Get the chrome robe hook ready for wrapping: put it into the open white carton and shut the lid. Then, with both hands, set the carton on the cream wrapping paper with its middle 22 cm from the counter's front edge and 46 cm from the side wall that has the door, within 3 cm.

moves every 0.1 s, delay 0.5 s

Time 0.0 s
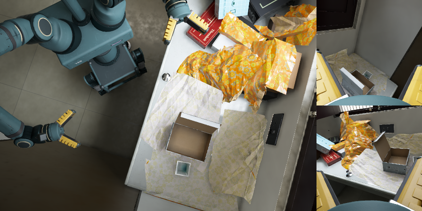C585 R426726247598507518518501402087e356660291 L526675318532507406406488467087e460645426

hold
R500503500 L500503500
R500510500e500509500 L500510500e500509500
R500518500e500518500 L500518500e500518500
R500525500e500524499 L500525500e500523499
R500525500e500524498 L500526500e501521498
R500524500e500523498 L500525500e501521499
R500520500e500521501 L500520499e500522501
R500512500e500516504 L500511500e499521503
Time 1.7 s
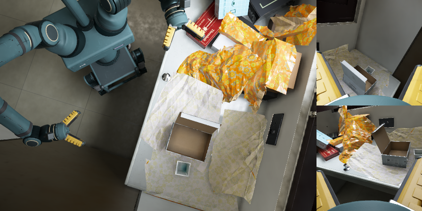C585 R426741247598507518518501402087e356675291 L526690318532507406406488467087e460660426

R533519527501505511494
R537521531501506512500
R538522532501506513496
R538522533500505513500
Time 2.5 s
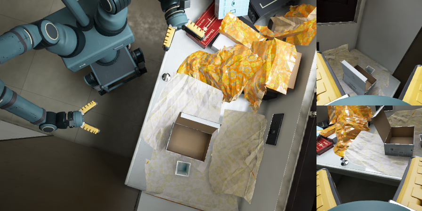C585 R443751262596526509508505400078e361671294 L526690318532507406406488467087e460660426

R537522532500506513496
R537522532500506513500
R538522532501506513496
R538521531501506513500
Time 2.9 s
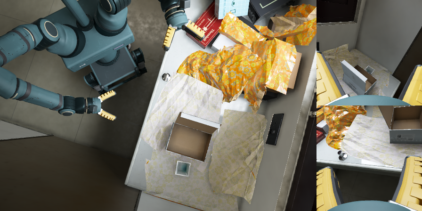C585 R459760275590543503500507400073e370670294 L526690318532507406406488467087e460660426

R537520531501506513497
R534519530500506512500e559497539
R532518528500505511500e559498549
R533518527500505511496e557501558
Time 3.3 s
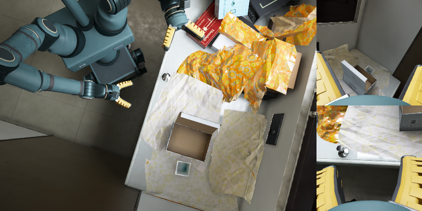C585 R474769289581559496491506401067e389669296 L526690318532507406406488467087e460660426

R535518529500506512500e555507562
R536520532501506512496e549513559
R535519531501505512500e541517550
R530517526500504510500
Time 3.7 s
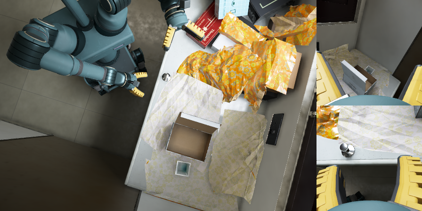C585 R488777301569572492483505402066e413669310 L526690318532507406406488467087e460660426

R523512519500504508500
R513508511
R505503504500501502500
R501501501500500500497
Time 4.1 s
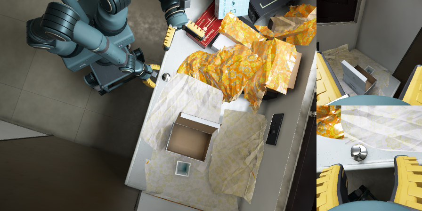C585 R503785313555583488475502403060e433673333 L526690318532507406406488467087e460660426

hold
R500500500500500500500
hold
hold
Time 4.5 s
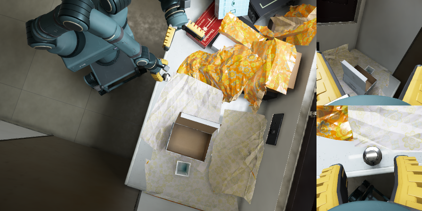C585 R509789319548587486471500404060e439677339 L526690318532507406406488467087e460660426

hold
R503507498500500500496
R507515495
R510523494500500500493
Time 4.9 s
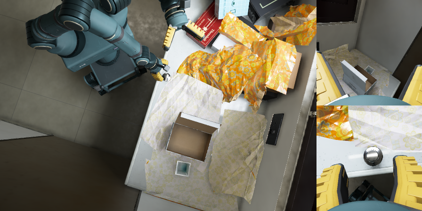C585 R509789319548587486471500404058e439677340 L526690318532507406406488467087e460660426

R510525495500500500488
R507524497e517519504
R505519498500500500495e514516507
R503515499
R502513499
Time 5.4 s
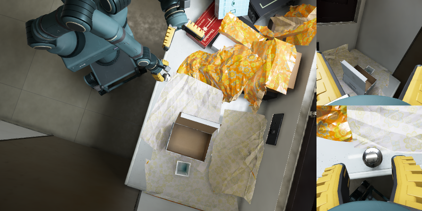C585 R511793318548587486471500404052e443681338 L526690318532507406406488467087e460660426

R501509500
R500503500
hold
R499500500500500500472
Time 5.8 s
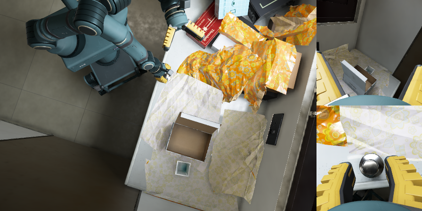C585 R514802316547587486471500404042e449688340 L526690318532507406406488467087e460660426

R500500500
hold
hold
hold
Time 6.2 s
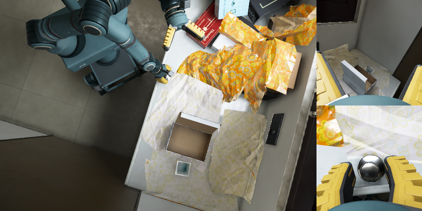C585 R514805316547587486471500404042e450690341 L526690318532507406406488467087e460660426

hold
hold
hold
R500490500500500500494
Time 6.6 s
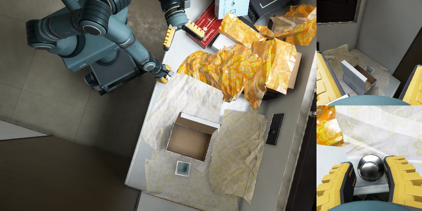C585 R514804316547587486471500404022e450690341 L526690318532507406406488467087e460660426

R500478498
R499468491
R497467481
R496474466
R495484455
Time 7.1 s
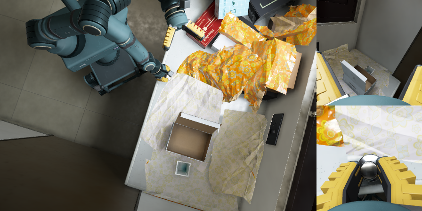C585 R514803316547587486471500404021e450689340 L526690318532507406406488467087e460660426

R494489447
R493490448
R493491448
R493490447
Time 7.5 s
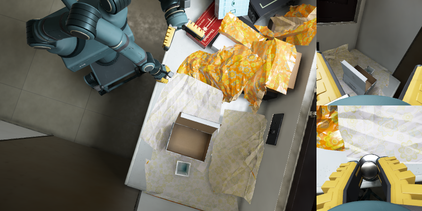C585 R513791309547587486471500404020e441681330 L526690318532507406406488467087e460660426

R493491447
R494491447
R497491448
R500491448
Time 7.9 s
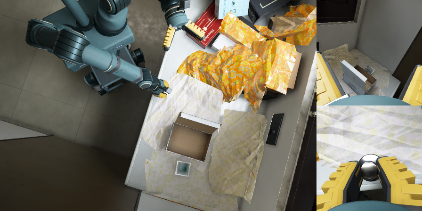C585 R511787288547587486471500404020e432682308 L526690318532507406406488467087e460660426

R505491447
R511492451500500500500
R522494457
R533495463500500500500
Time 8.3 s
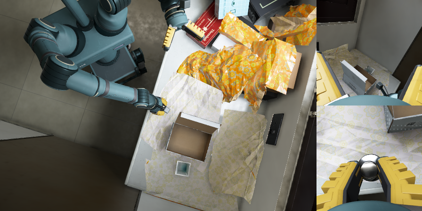C585 R509783266547587486471500404020e421689289 L526690318532507406406488467087e460660426

R541497473
R543498480
R535499489499500500500
R526499494
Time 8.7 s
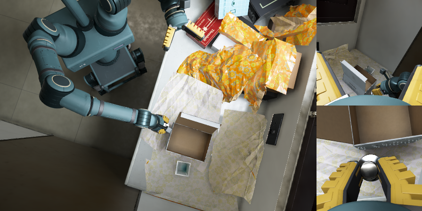C585 R513780246547587486471500404020e418702277 L526690318532507406406488467087e460660426

R513499497
hold
R501499500
hold
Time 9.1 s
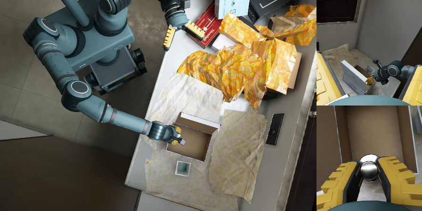C585 R529779237546588487472501404020e431719278 L526690318532507406406488467087e460660426

hold
R500512502501500502500
R500525503502500504500
R501537503502500505500
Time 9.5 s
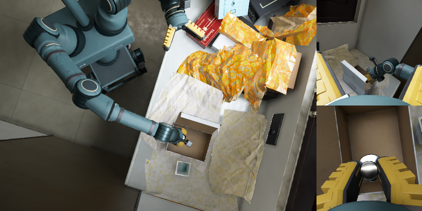C585 R532779236547587486472500404020e435722280 L526690318532507406406488467087e460660426

R501538501501500504500
R500538501500500503500
R500533500
R500525500
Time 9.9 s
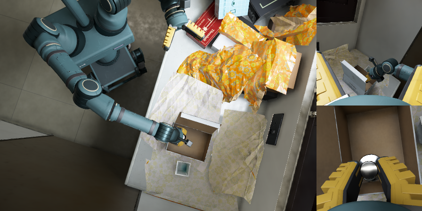C585 R532784237544589487472500404020e437726281 L526690318532507406406488467087e460660426

R500516500500500500514
R500507500
hold
hold
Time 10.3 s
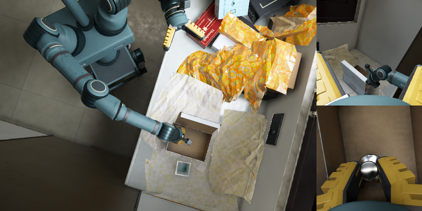C585 R532799237540591488472500404020e440736282 L526690318532507406406488467087e460660426

hold
hold
hold
hold
